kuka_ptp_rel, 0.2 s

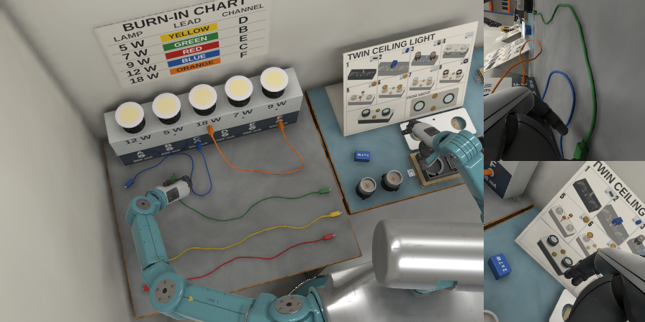R joints 24 33 -8 131 29 -105 27, 443 -271 154, -8 0 -100, 100 0 -8, 96, tips 15 -12 123, 21 106 124, 4 106 125. L joints 48 55 -53 55 130 -50 -143, 580 424 22, 66 0 -75, 1 100 1, 21, tips 14 -24 125, 14 -77 126, 6 -43 73. Torso joints 281. Base. Camera 63 342 1445, 35 -9 -93, -27 -96 -1

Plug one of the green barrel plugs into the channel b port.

R: PTP_REL {A1 0.02, A2 -0.01, A3 -0.02, A4 -0.06, A5 -0.01, A6 0.02, A7 -0.02}
L: PTP_REL {A1 0.53, A2 2.29, A3 -0.06, A4 3.88, A5 -0.92, A6 0.48, A7 3.25}
L: GRIP(18.8)
L: SET_index({index_x 1.2, index_y 6.1, index_z 0.0})
